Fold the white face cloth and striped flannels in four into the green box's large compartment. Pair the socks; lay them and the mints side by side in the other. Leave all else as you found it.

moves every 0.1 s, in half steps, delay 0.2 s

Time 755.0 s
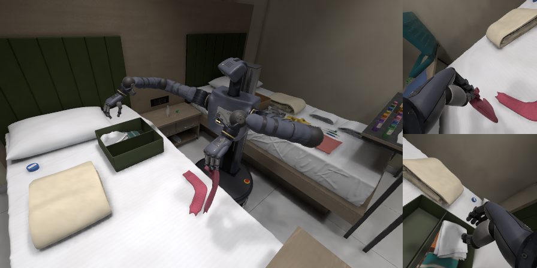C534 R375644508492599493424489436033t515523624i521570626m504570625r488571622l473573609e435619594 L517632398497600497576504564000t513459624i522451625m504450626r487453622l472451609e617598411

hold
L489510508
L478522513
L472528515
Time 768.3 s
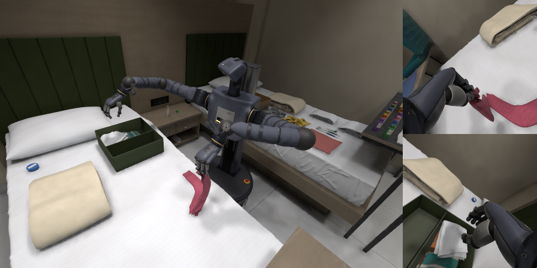C534 R375644508492599493424489436033t515523624i521570626m504570625r488571622l473573609e435619594 L509649408496600497576504564000t513459624i522451625m504450626r487453622l472451609e609600408

L501516522
L501516522
L502516520
L502516520
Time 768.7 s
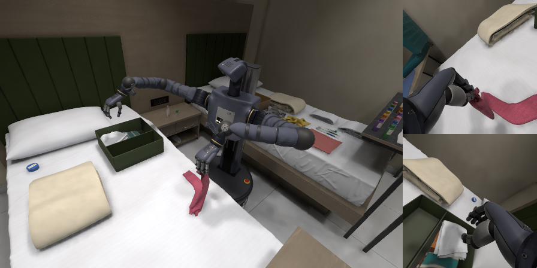C534 R375644508492599493424489436033t515523624i521570626m504570625r488571622l473573609e435619594 L509652412496600497576504564000t513459624i522451625m504450626r487453622l472451609e608600408

L502518520
L501522522
L502524523
L502522520
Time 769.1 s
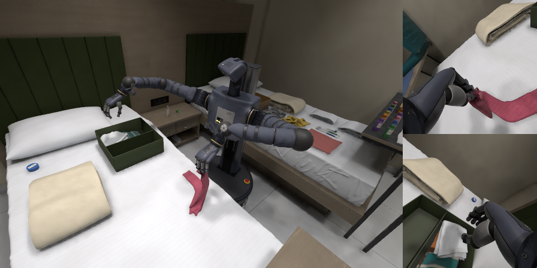C534 R375644508492599493424489436033t515523624i521570626m504570625r488571622l473573609e435619594 L509657417496600497576504564000t513459624i522451625m504450626r487453622l472451609e607600408

L502522520
L502522520
L502522523
L502522520
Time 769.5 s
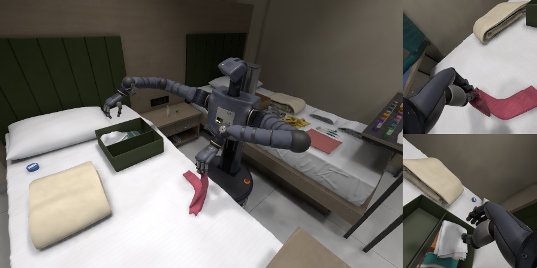C534 R375644508492599493424489436033t515523624i521570626m504570625r488571622l473573609e435619594 L510661422496600497576504564000t513459624i522451625m504450626r487453622l472451609e604602407

L501514512
L501504504
hold
hold
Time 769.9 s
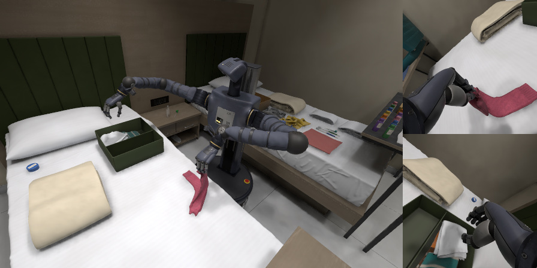C534 R375644508492599493424489436033t515523624i521570626m504570625r488571622l473573609e435619594 L510665426497600497576504564000t513459624i522451625m504450626r487453622l472451609e602604406

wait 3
L497508507e491496501
L494518516e480498499
L493522522
L495522521
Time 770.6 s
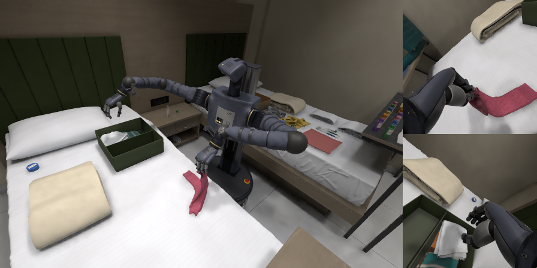C534 R375644508492599493424489436033t515523624i521570626m504570625r488571622l473573609e435619594 L510667427496600497576504564000t513459624i522451625m504450626r487453622l472451609e601603406

L495522518
L495522521
L493520522
L494520519
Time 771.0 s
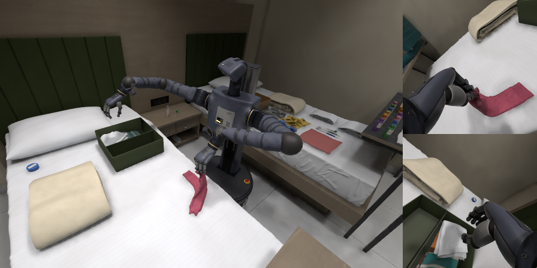C534 R375644508492599493424489436033t515523624i521570626m504570625r488571622l473573609e436619594 L508671431496600497576504564000t513459624i522451625m504450626r487453622l472451609e597605406

L491520519
L489518520
L488516521
L489516520
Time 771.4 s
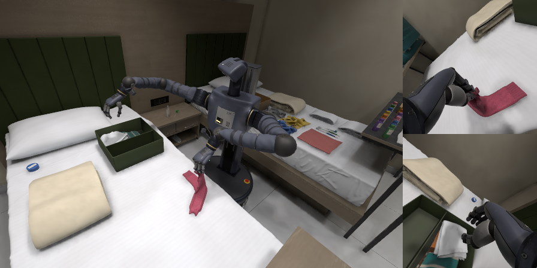C534 R375644508492599493424489436033t515523624i521570626m504570625r488571622l473573609e436619594 L507675435497600497576504564000t513459624i522451625m504450626r487453622l472451609e591607405

L489516520
L489518520e469504505
L488518521
L488516521
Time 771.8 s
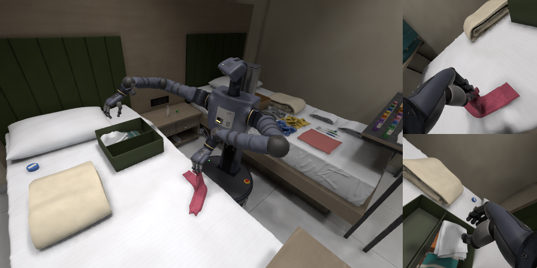C534 R375644508492599493424489436033t515523624i521570626m504570625r488571622l473573609e436619594 L504679440497600498576504564000t513459624i522451625m504450626r487453622l472451609e585610406

L489518520
L491522519
L489524520
L489522520
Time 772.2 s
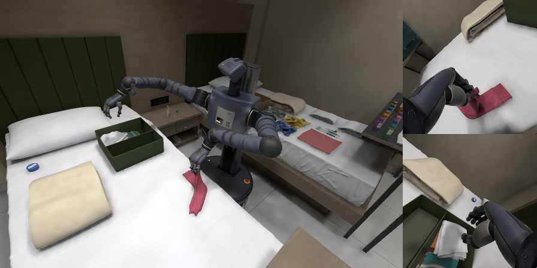C534 R375644508492599493424489436033t515523624i521570626m504570625r488571622l473573609e435619594 L502683444497600497576504564000t513459624i522451625m504450626r487453622l472451609e578611407

L489522520
L488522518
L488524518
L488522518
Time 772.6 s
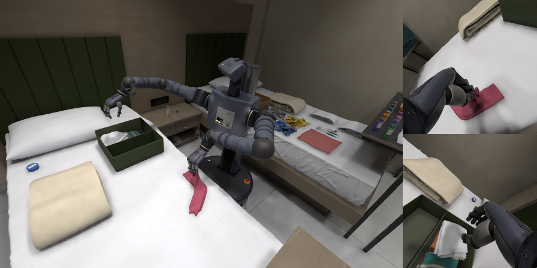C534 R375644508492599493424489436033t515523624i521570626m504570625r488571622l473573609e435619594 L499689448497600497576504564000t513459624i522451625m504450626r487453622l472451609e572615408

L492522516e477508506
L494522512e480508507
L494522509
L494524509
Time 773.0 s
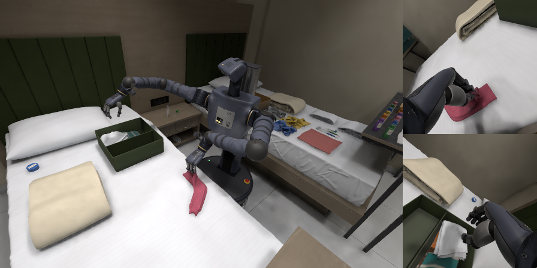C534 R375644508492599493424489436033t515523624i521570626m504570625r488571622l473573609e435619594 L497693452497600498576504564000t513459624i522451625m504450626r487453622l472451609e566619409

L494524509
L494524509
L494524509
L493520507
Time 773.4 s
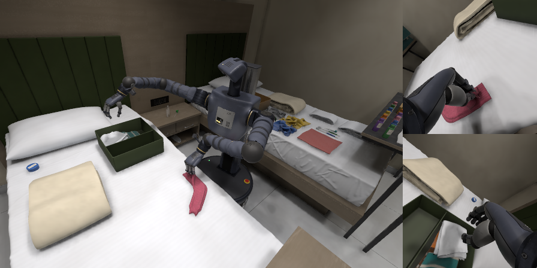C534 R375644508492599493424489436033t515523624i521570626m504570625r488571622l473573609e435619594 L495699454497600498576504564000t513459624i522451625m504450626r487453622l472451609e563622411

L496512505
hold
hold
hold
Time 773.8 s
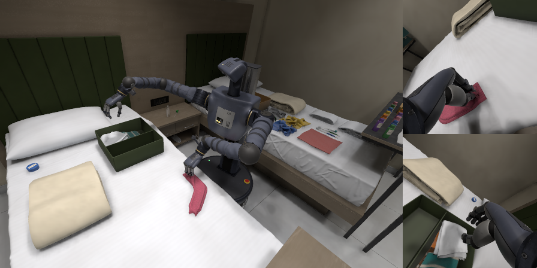C534 R375644508492599493424489436033t515523624i521570626m504570625r488571622l473573609e436619594 L494702455497600498576504564000t513459624i522451625m504450626r487453622l472451609e560626412

L498506501t507460476
L496512505t505473485i498513493m501504496r500493501l498494501
L498512504t502500497i500492500m500488500r499484501l498483501
L500508500t501521500i500477500m500480500r500476500l499477501
Lt502524501i499478500m500483500r500482500l501480499
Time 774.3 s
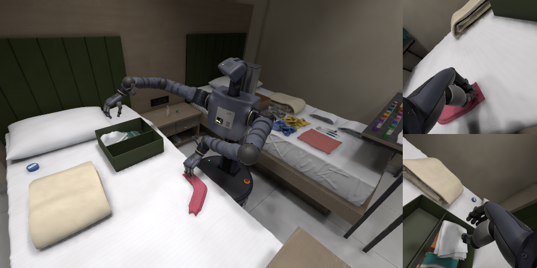C534 R375644508492599493424489436033t515523624i521570626m504570625r488571622l473573609e436619594 L494704456496600498576504564000t513458624i522450625m504449625r487450622l471448610e560627412

Lt501523502i499480500m500485500r501491499
Lt500509500i499492500r501494499l502494499
Lt500501500i500498500m500496500
hold
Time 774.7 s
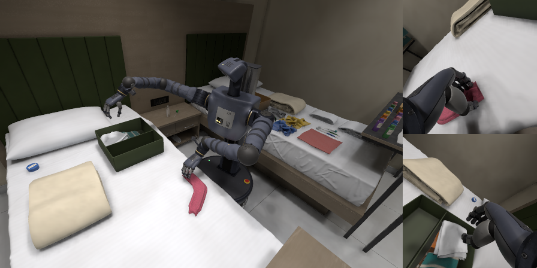C534 R375644508492599493424489436033t515523624i521570626m504570625r488571622l473573609e436619594 L494705456496600498576504564040t515481624i521426625m504428625r487429622l472425609e559628412

hold
hold
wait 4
R508500497500498500500t500492500i500509500m500509500r500509500l500509500 L500486500
R514500495500496500500t500483500i500517500m500517500r500514500l500517500 L502472499e500476497
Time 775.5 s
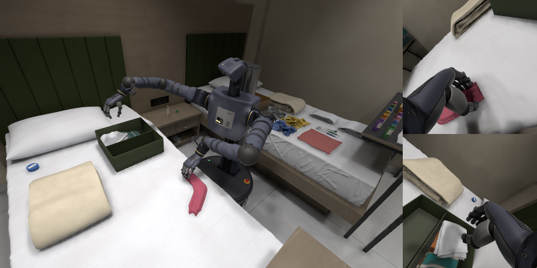C534 R375644508492599493424489436033t515523624i521570626m504570625r488571622l473573609e435619594 L494704456496600498576504564040t515481624i521425625m504426625r488425621l473423609e559628412

R515500494500496500500t500477500i500522500m500522500r500522500l500519498 L502468499
R515500494500496500500t500483500 L500468500
R517500493500496500500l500506498 L502468499
R520500491500494500500 L504466495500502500500
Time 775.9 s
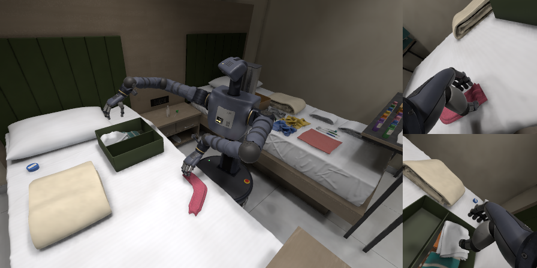C534 R377644507492599493426489434070t515504625i521590626m504590625r488589622l472591609e436619595 L494699456496600497576504564040t515481624i521425625m504426625r488425621l473423609e560624412

R540504484500490500500r500501500 L515458480498506501500
R562506476502486499500l500502499 L528450463498510501500e562454481
R572508471502484499500 L534444454500514503500
R572508471500484497500 L533444453500514503500
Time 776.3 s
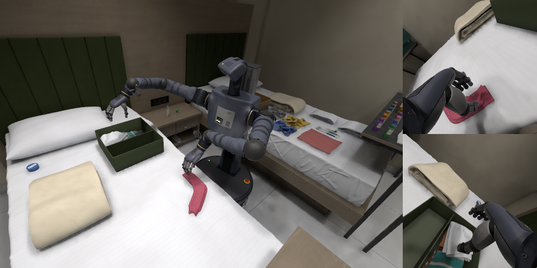C534 R382644504492599492429489431080t515499624i521594626m504594625r488594622l472595607e436620596 L495692454496600497578505563040t515481624i521425625m504426625r488425621l473423609e564619410

R572508471500484497500e504494502 L533444453497514502500
R572510471500484500500e500494500 L533446453497514502500
R572508471500484500500e500496500 L534446454500514503500
R572510471500486497500e497496495 L533446453500514503500
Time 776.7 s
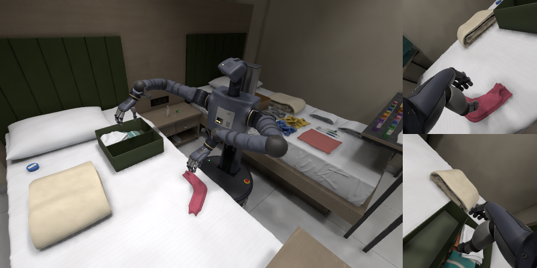C534 R400646497494600492439490422080t515499624i521594626m504594625r488595622l472596606e436621596 L503678442493600496584508553040t515481624i521425625m504426625r488425621l473423609e583610406

R572508471500484497500e497490492 L533444453500514503500
R572510471502484499500 L533448453498514501500
R571510469500484500500 L533464453498512501500
R571516465502484499500 L531480451500512503500
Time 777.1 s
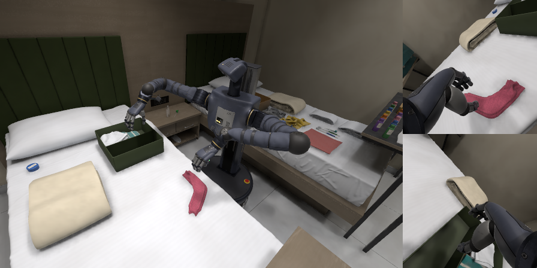C534 R416649491495600492448491415080t515499624i521594626m504594625r488595622l472596606e436619595 L510667432491600496589510544040t515481624i521425625m504426625r488425621l473423609e604604406

R571518462502484499500 L530488449500514503500
R571516462502484499500 L530488449500514503500e566510517
R571516465500484500500 L531490451500512503500
R571518465500484500500 L531488451498512501500
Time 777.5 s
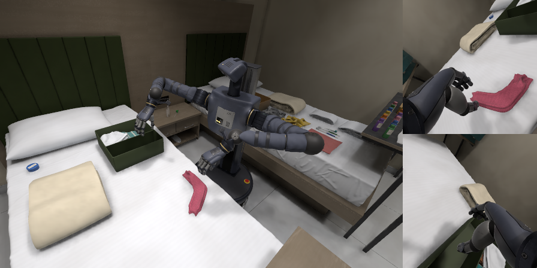C534 R432652483496600493459492409080t515499624i521594626m504594625r488595622l472596606e434616590 L517662421489599496593512534040t515481624i521425625m504426625r488425621l473423609e621606409

R572518464502484499500 L531490451498514501500
R572516464502484499500e487470448 L531490451500514503500
R572516464500484497500e491468443 L531490451500514503500
R572516464500484500500 L530488449500514503500
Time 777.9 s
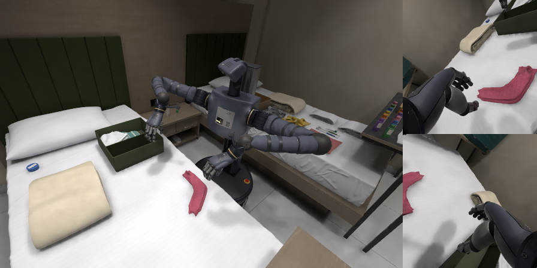C534 R447656475497600494470493405080t515499624i521594626m504594625r488595622l472596606e430611580 L524660411487599497596514525040t515481624i521425625m504426625r488425621l473423609e632609413

R572518464500484500500 L530488449498512501500
R571518462502484499500 L531490451498512501500
R571516465502484499500 L530488452500514503500
R571516465500484500500e503480424 L531488451501514502500
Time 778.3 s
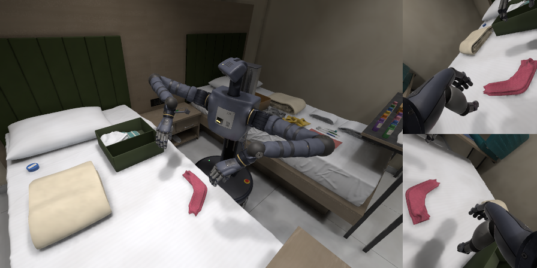C534 R463659467498600494482494402080t515499624i521594626m504594625r488595622l472596606e428605567 L530657400485599498598515516040t515481624i521425625m504426625r488425621l473423609e639612416

R572518464499484498500e506482422 L531488451498514501500
R569518463500484497500e511488419 L528490453498512501500
R561522462502486499500 L518494470498508501500
R551528461500488500500 L506498488
